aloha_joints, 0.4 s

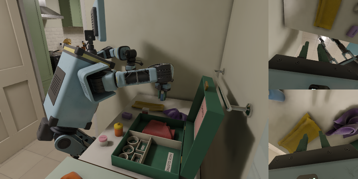R joints 130 40 -111 91 -80 76 39, 554 -237 899, -1 1 -100, 17 -99 -2, 37. L joints 129 16 -88 102 -78 93 32, 435 9 1007, 0 0 -100, -82 -58 0, 30. Torso joints 396. Base. Camera -236 -1012 1389, 53 77 -36, 82 -57 0
[2.259, 0.275, -1.537, 1.779, -1.362, 1.615, 0.557, 0.27, 2.265, 0.701, -1.941, 1.597, -1.395, 1.331, 0.675, 0.34, 0.396, 0.000, 0.000, 0.000]

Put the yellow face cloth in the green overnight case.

[2.272, 0.278, -1.526, 1.785, -1.347, 1.626, 0.564, 0.27, 2.260, 0.720, -1.932, 1.623, -1.414, 1.337, 0.409, 0.36, 0.395, 0.000, 0.000, 0.000]
